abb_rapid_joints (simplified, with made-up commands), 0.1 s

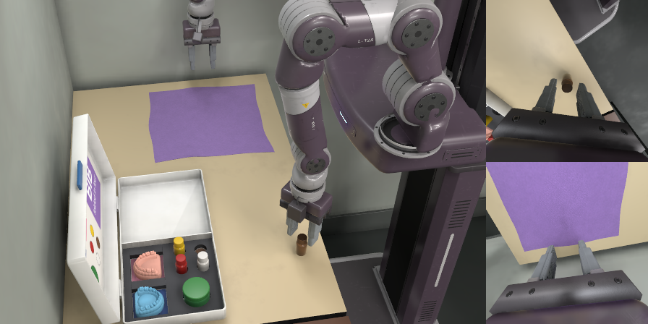R joints 32 42 17 99 0 22 59, 397 -399 111, 1 0 -100, 100 -2 1, 44. L joints 3 19 58 115 0 -12 42, 255 199 61, 0 0 -100, -71 71 0, 40. Torso joints 759. Base. Camera 530 1082 1088, -12 -73 -67, -99 16 0
T_ROB_R: MoveAbsJ [32.0,41.8,17.2,98.8,0.2,21.7,59.1], v10, fine, tool0;
T_ROB_R: g_MoveTo 43.6;
T_ROB_L: MoveAbsJ [3.2,18.8,57.6,115.1,-0.4,-11.6,42.3], v10, fine, tool0;
T_ROB_L: g_MoveTo 39.8;
Set_torso [759.1];
Set_base [0.0,0.0,0.0];

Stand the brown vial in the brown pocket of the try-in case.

T_ROB_L: MoveAbsJ [3.5,21.5,58.7,112.7,0.0,-12.9,41.6], v150, fine, tool0;
Set_base [-0.1,0.2,0.0];
